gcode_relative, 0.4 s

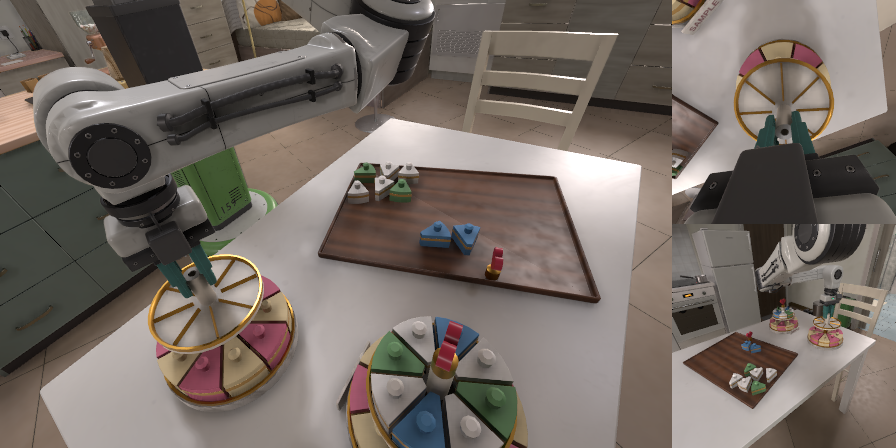R 558 -372 171, 0 0 -100, -30 -95 0, 23. Base. Camera 894 -450 484, -50 56 -66, 80 60 -10

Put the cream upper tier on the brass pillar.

G91 G1 X0.2 Y-0.5 Z-21.3 A0.0 B0.0 C0.0 S33.5
